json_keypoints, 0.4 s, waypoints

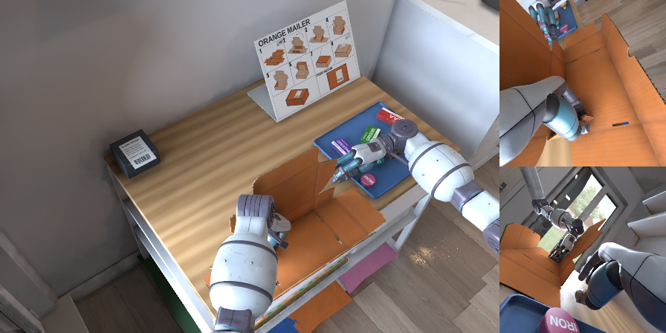R 774 -255 850, 20 70 -69, 9 68 72, 22, tips 22 38 152, 30 79 154, 6 81 154. L 716 73 821, -6 30 -95, -22 92 31, 0, tips 23 -41 153, 30 -59 153, 6 -59 151. Base. Camera 275 486 1996, 48 -37 -79, -60 -80 1
{"right": {"points": [750.0, -338.9, 932.1, 772.5, -269.1, 834.8, 776.2, -240.6, 865.0], "thumb": [21.7, 37.8, 152.1], "index": [29.8, 79.1, 153.8], "middle": [5.9, 80.6, 153.7]}, "left": {"points": [723.4, 36.7, 935.6, 713.8, 82.4, 824.6, 718.3, 63.9, 818.4], "thumb": [22.8, -40.7, 153.1], "index": [29.7, -59.5, 153.2], "middle": [5.8, -59.1, 151.4]}, "base": [0.0, 0.0, 0.000]}

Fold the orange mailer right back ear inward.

{"right": {"points": [724.7, -299.3, 922.8, 747.6, -229.0, 826.6, 751.0, -204.1, 852.3], "thumb": [21.7, 39.8, 151.9], "index": [29.8, 78.0, 153.8], "middle": [5.9, 80.0, 153.4]}, "left": {"points": [724.1, 36.6, 918.3, 713.4, 86.0, 809.1, 717.7, 67.6, 802.1], "thumb": [24.0, -66.5, 144.5], "index": [28.7, -47.3, 147.7], "middle": [6.0, -57.8, 150.7]}, "base": [0.0, 0.2, 0.000]}
